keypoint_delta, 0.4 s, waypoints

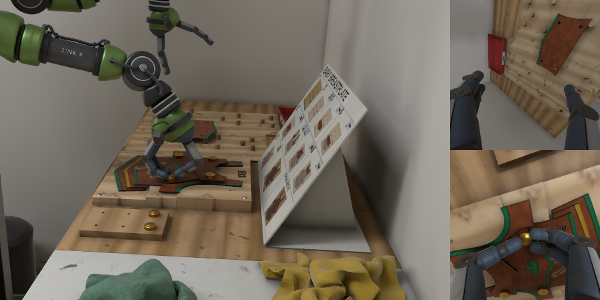R -94 442 1052, -1 100 0, -98 -1 21, 10, tips 0 -13 128, 12 15 131, -12 14 130. L -97 257 1527, 58 81 11, -79 59 -15, 126, tips 0 75 145, 12 -74 147, -12 -74 147. Base. Camera 453, 1 33 94, 100 -4 0

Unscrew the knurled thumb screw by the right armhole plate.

R500498500508500490492500510t500492501i500505500m500506500 L500500500499500499500502498 B500500500
